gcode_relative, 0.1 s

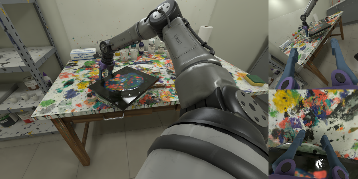R 614 -473 808, 28 4 -96, -14 -99 -8, 50. L 534 43 914, -8 -99 -7, -98 10 -19, 100. Camera 91 -69 1203, 47 -64 -62, -81 -59 0

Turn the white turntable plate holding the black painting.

T1 G91 G1 X1.1 Y1.1 Z1.2 A-0.6 B-0.2 C0.7 S49.6
T2 G91 G1 X0.0 Y-0.1 Z0.0
